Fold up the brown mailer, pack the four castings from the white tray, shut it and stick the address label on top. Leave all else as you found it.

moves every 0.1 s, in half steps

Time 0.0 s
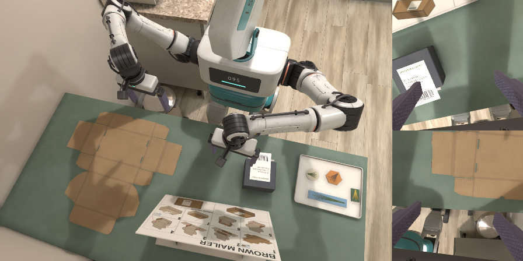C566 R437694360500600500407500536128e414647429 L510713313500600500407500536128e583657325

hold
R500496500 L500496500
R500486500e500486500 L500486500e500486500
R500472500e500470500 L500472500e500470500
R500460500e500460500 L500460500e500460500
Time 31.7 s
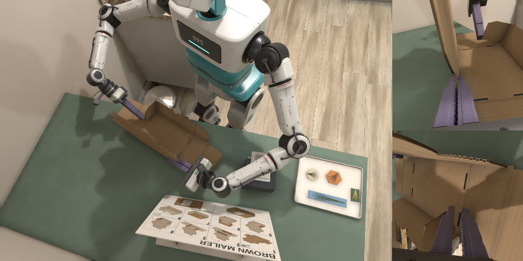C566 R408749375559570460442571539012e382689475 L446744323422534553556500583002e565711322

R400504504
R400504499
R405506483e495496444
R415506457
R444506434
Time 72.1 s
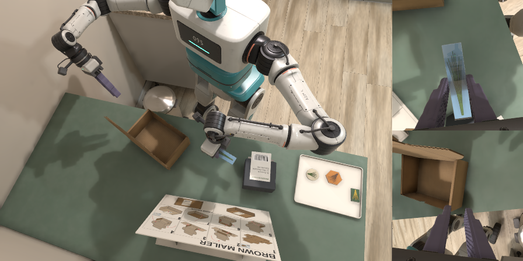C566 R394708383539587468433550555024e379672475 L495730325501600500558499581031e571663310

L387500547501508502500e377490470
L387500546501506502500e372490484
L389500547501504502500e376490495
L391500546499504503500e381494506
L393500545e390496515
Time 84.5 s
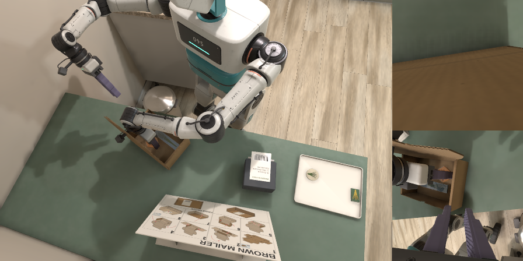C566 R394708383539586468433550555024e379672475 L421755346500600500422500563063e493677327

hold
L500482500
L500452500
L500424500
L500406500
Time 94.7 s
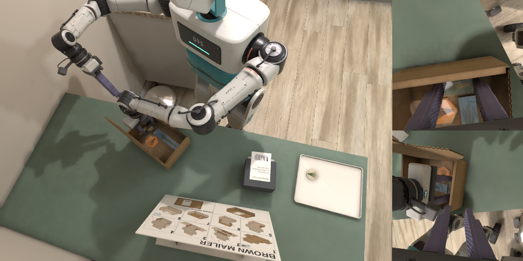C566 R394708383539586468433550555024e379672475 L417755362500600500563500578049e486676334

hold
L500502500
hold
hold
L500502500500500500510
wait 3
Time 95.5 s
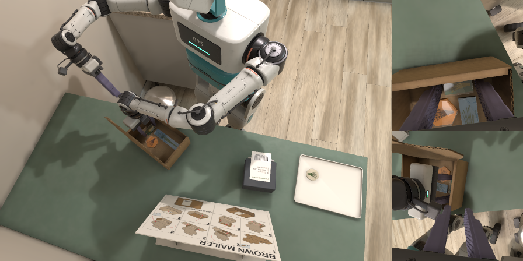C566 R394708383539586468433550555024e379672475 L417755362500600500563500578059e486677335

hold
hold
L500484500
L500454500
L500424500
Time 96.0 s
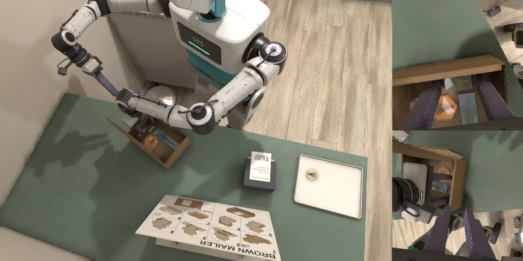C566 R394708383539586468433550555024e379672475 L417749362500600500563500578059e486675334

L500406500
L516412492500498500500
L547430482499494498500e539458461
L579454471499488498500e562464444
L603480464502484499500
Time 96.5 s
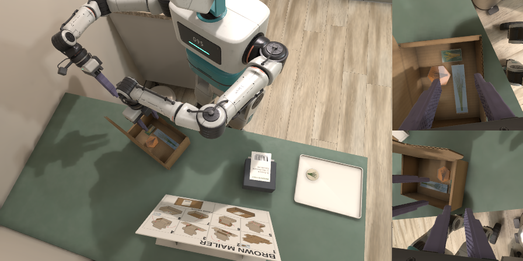C566 R394709383539586468433550555024e379673475 L429730358499600499558501582059e494663326

L614498461502484499500
L618500459501484497500
L620502458501484497500
L618502459501484497500e611496458
L618502459501482497500
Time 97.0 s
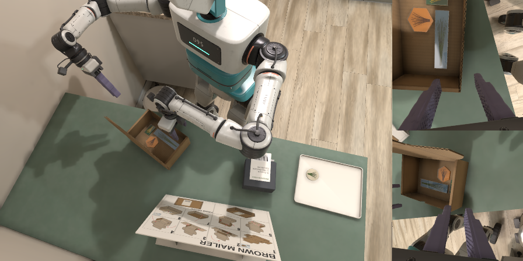C566 R394708383539586468433550554024e379673475 L461729346499600500544501590059e524663309

L617502457501482497500
L613504453501482497500
L607502446501480497500
L602502440501478497500
L597502434501474497500e622504523
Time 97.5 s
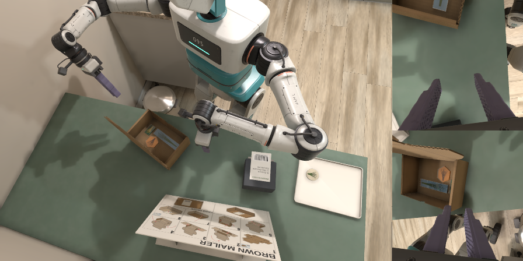C566 R394708383539586468433550555024e379673475 L491730331499600500526500597059e560665307

L594500433501472497500
L595500434501472497500
L598500437499472498500
L604498443499472498500
L612498455499472498500
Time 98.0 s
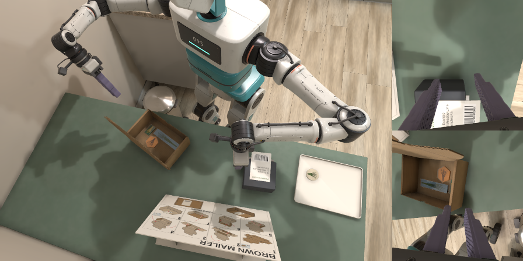C566 R394708383539586468433550555024e379672475 L515729315499600501502499600059e591668320

L620500462499472498500
L631500473499472498500e590516599
L642498485499472498500e583522613
L641500490499474498500e572520616
L640504486499476498500e552514608
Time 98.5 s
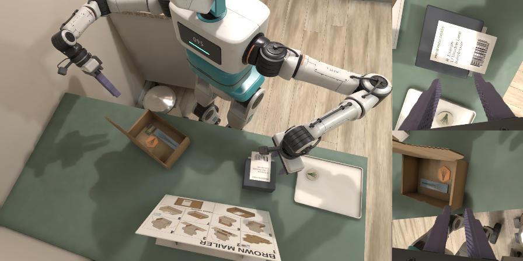C566 R395708383539586468433550554024e379673475 L556729308499600500473499596059e615672349

L633512481501480497500e534514588
L624524476501486497500e523510571
L605530474498492496500e513506549
L577526476
L545518483499500498500
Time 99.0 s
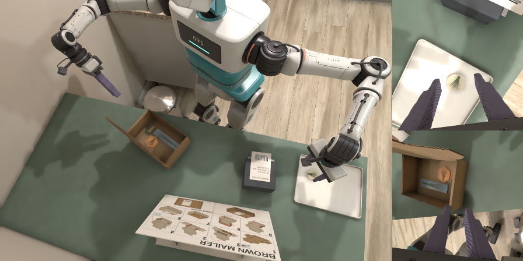C566 R394708383539586468433550555024e379672475 L584735302500600500464499593059e621675367

L519510493
L503502496
hold
hold
hold
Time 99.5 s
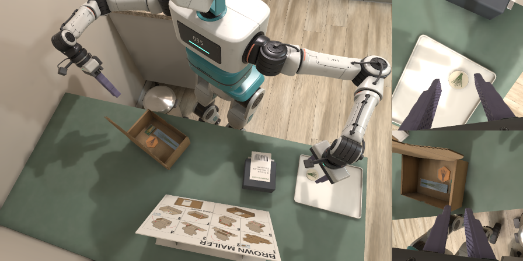C566 R394708383539586468433550555024e379672475 L585736302500600500464500593059e621675367

L513524505500496500509
L528550508500492500500
L526562508500492500500
L516562506e502510513
L506554504
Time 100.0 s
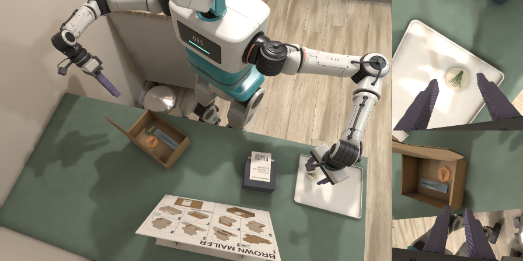C566 R394708383539586468433550555024e379672475 L590750303500600501460499592068e622675371

L501546502
L500526500
L500508500
L500500500
hold
L500500500500500500460
L500500500500500500460
L500500500500500500460
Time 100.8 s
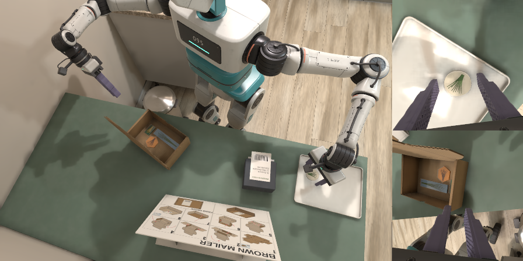C566 R394708383539586468433550555024e379672475 L590755303500600500460500592068e622676370

hold
L500500500500500500460
L500500500500500500490
L500494500500500500490
L500466500500500500490
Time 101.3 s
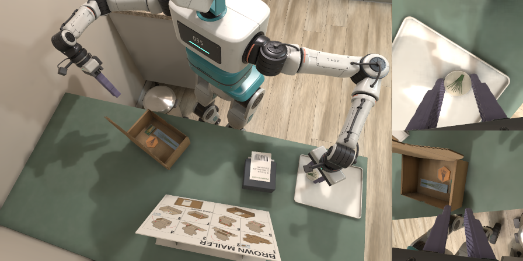C566 R394708383539586468433550555024e379672475 L590754303500600500460500592047e622676371

L497434499e502500508
L490412503500498500500
L476404505500496500500
L443420512502494499500
L408444516502490499500e490500452
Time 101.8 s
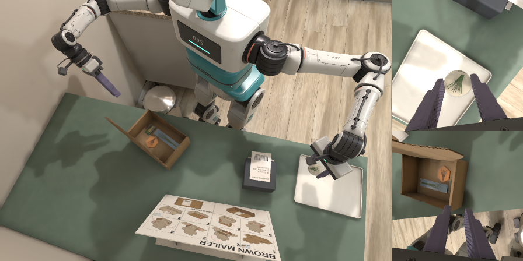C566 R395708383539586468433550555024e379671475 L584733305500600500457501590047e622674369

L382474517502486499500
L367494515501486502500
L359502512501486502500
L356502509501486502500
L359502510501486502500
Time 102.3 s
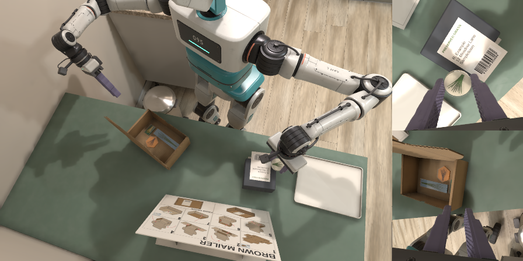C566 R394708383539587468433550555024e379671476 L548729308502600500446501584047e612670344

L361502516502486504500
L369502523500484504500
L377502530499484503500
L383502538501486502500
L385502542501486502500
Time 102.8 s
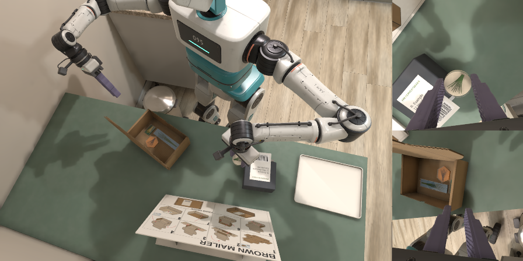C566 R394708383539587468433550555024e379671475 L513730316501600500434501575047e587666318

L384502540501486502500e384486443
L382502537501486502500e380482453
L380500531499486503500
L377500526499488503500
L378500523501490502500
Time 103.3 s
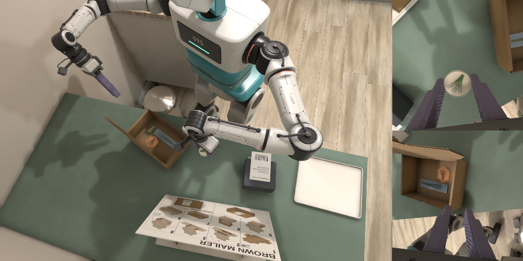C566 R394708383539586468433550555024e379672475 L480730326501600500425501566047e552663306

L378500523
L380502522499496503500e382496512
L382502521e391492522
L382502521
L390512520
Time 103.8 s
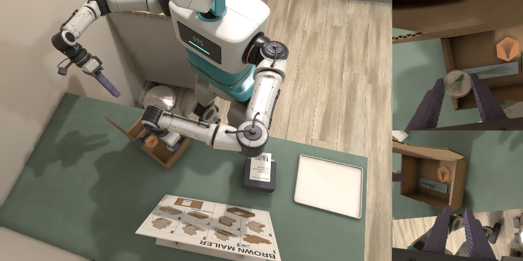C566 R394708383539587468433550555024e379672475 L447730332502600500422501563047e518662311

L424548512
L462584505
L488594499
L498586496e501538502
Re499498498 L501564497e501526502
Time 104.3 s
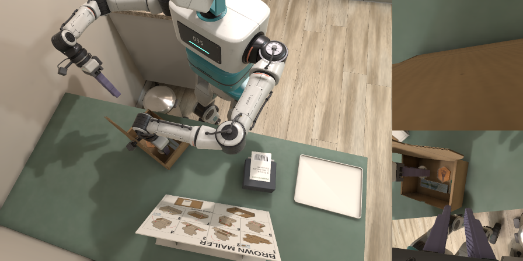C566 R394708383539586468433550555024e379671475 L436750335501600500422500563047e508672316

L502542499e498516501
L501522497e500512500
hold
L502502499500498500500
hold
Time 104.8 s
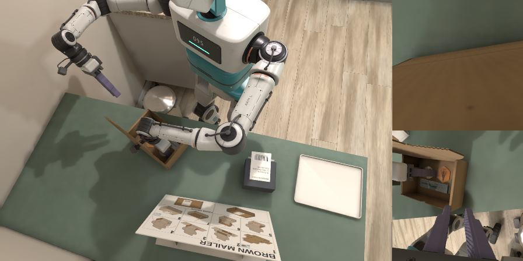C566 R394708383539586468433550555024e379672475 L436755335500600500422500563047e508675316

hold
R500500500502500499526 L500502500500500500512
hold
R500500500500500500500
hold
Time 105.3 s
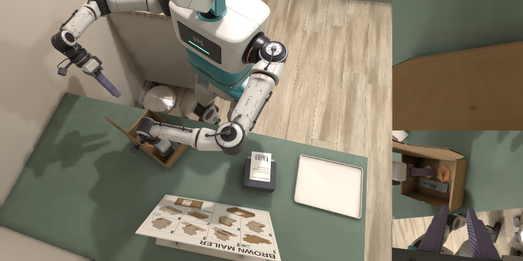C566 R395708383539587469433550555043e379672475 L436755335500600500422500563057e508675316

hold
hold
L500494500
L500468500
L499438498
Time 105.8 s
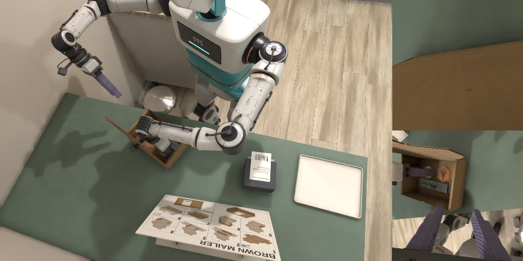C566 R394708383539586469433550555050e379672475 L436751334500600500422500563059e508673315

L500416500
L502404499500502500500
L507406497501514497500e506446499
L513412494502530495500
L516428492502542495500
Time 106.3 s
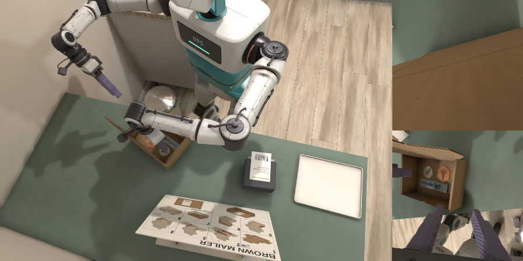C566 R394708383539586469433550555050e379672475 L438726334502600501433501574059e510661315

L520442490504548494500
L522448490503550492500
L521448488501550493500
L522448490502550495500
R501500497501498502500 L523450487504550494500
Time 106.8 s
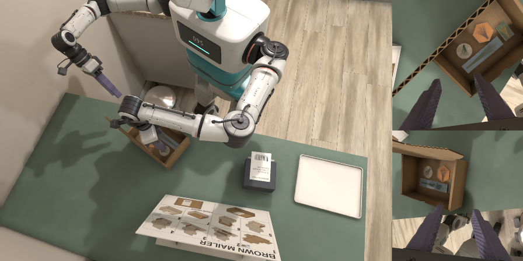C566 R394708383539587469433550555050e379672475 L444711330508600501475501597059e512655315

R502498495502490504500 L522452485503550492500e503468505
R500496491501482506500 L519456484501550493500e504454509
R499492485503468510500 L514466482502544495500e504458509
R501488479502456514500 L510476480502536495500e504466509
R501488475503452516500 L507486479501528497500e503478505
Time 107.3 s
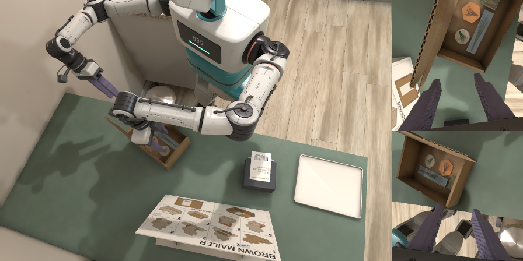C566 R395706379538591482416542534050e379670464 L448701325513599499516499599059e513645317

R499488476504452518500 L504490480501522497500
R499488476504454518500 L502492481501518497500e500488504
R499488476504452518500e513464434 L502494481501518497500e501482506
R499486476503452516500e516450441 L503494483499518498500e502488504
R499486474503452516500e519446447 L503494483499518498500e501496502
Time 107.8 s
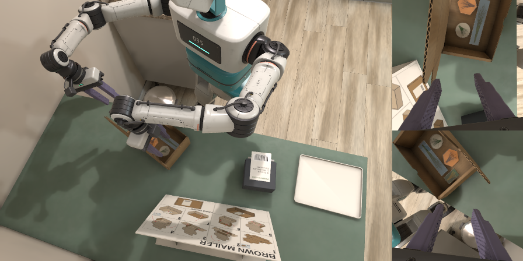C566 R394703372527596501404527492050e381661445 L449699320515599497534498594059e514642318

R497488475504452518500e524446448 L505494482501520497500
R497488475504452518500e528446456 L503494483501520497500
R496486473502452517500e529452455 L502494481501518497500
R496486473502452517500e531458458 L502492481501518497500e502490504
R496486473503452516500e532462460 L503492483502518499500e505480506
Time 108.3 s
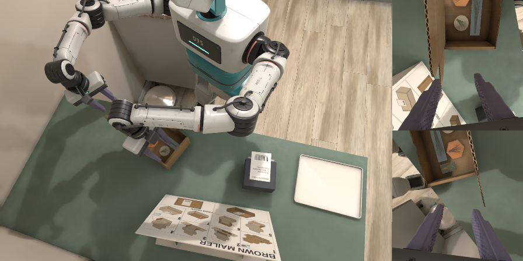C566 R394699365508599513415514449050e389648431 L450697315516599495551496586059e513641318

R495486471503452516500e532472460 L503494483500520500500
R492488466503454516500 L499496479499520498500
R492490460503458516500 L491498476501516497500
R486500453501472511500 L474504473501510497500
R483508451500488504500 L462510472
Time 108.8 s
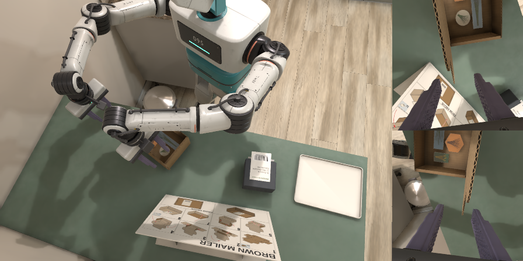C566 R391697354491598516436506423050e398644419 L447697309517598494562494578059e510641320

R487508468499496503500 L472508483
R497504488 L490504494
hold
hold
R496520502 L502518499
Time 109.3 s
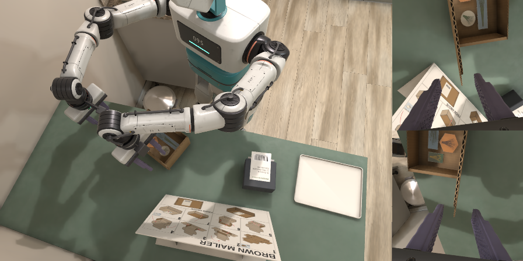C566 R390698351490598515437505422050e401645415 L444698307517598493562494578059e506642322

R495538504 L505538497
R495548507 L509548496
R495548507e484516512 L509548496e514514487
R497544508 L508544498
R496536506 L506538499
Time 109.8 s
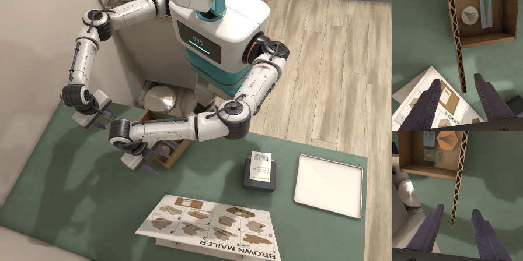C566 R389711353490598515437505422050e397649418 L446711307517598493562494578059e509646318

R497522504 L504524498
hold
hold
hold
hold
R500500500500500500460 L500500500500502500460
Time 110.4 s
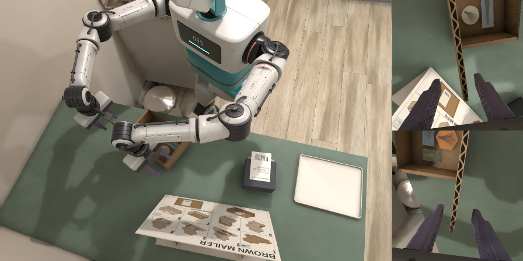C566 R388713353490598515437505422050e396651418 L447713306517598493562494578059e510648318

R500500500500500500460 L500500500500502500460
R500500500500500500460 L500500500500500500460
R500500500500500500465
hold
L500500500500500500462
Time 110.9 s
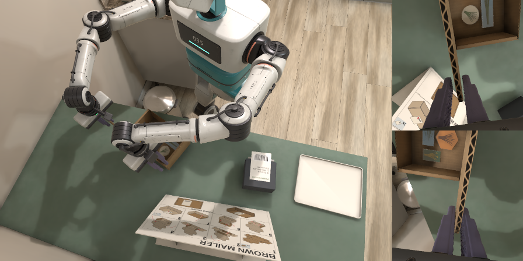C566 R388713354490598515437505422006e396651418 L447713306517598493563494578019e510648317

hold
hold
hold
hold
hold
hold
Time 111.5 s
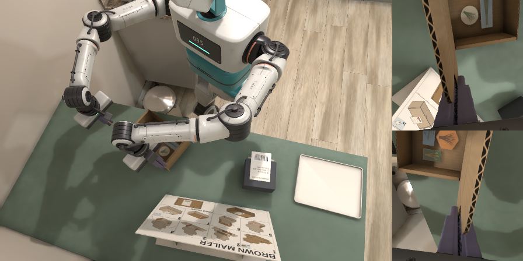C566 R388713354490598515437505422002e396651418 L447713306517598493563494578002e510648317

R502500499500504500500 L501500502500496500500
R507500505501524502500 L503500507500476500500
R514500511501544502500 L507498514499456498500
R517500512501552502500 L509498518497448499500
R519500511501554502500e500496500 L508500521497446499500e503492501
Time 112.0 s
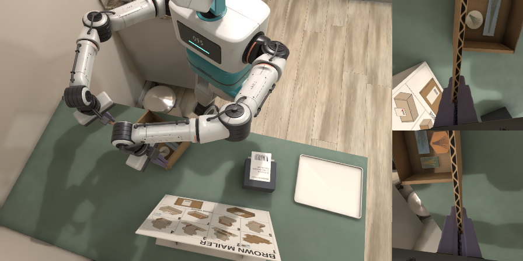C566 R391712355493598518418505443002e396651418 L448713309519598497539495592002e510648317

R520500510499554503500e497496504 L507500523498444501500
R522500509499554503500e495498509 L505500524496444502500
R524500508497554504500e494496510 L502500523496446502500
R523502507497556504500e493496512 L501500524497446504500
R524502504496556502500e493496512 L499502525495446504500
